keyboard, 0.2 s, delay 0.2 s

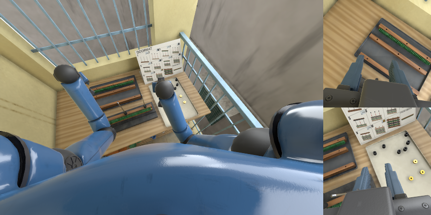R -8 516 410, -9 71 70, 99 0 13, 32. L -470 513 399, -40 82 40, 70 0 72, 52. Base. Camera 848, 0 90 44, 100 0 0

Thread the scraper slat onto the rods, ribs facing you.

B 13 11 -2.3
